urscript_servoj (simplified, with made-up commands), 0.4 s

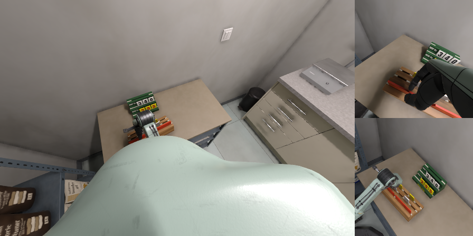R joints -7 -2 126 14 -103 8, 445 128 148, -32 19 -93, 94 20 -29, 2, tips 25 31 149, 27 60 147, 7 43 87, -12 40 81. Torso joints 786. Camera 93 -21 889, 46 -15 -87, -31 -95 0
servoj([-0.1230, -0.0345, 2.1956, 0.2443, -1.8003, 0.1314])
rq_move(251)
set_thumb([0.025, 0.031, 0.149])
set_index([0.027, 0.060, 0.147])
set_middle([0.007, 0.043, 0.087])
set_ring([-0.012, 0.040, 0.081])
set_torso([0.786])

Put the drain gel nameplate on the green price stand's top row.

servoj([-0.1239, -0.0573, 2.1714, 0.2402, -1.7469, 0.1158])
